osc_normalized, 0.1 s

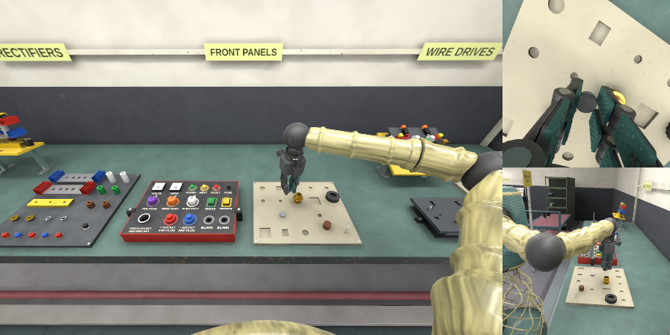R 654 -283 899, 0 0 -100, 4 -100 0, 21. Base. Head -12 38. Camera 123 -19 1444, 77 -16 -61, -21 -98 0

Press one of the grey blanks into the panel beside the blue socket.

[-0.023, 0.139, 0.003, 0.000, 0.000, 0.000, 0.98, 0.000, 0.000, 0.000, 0.000, 0.000]
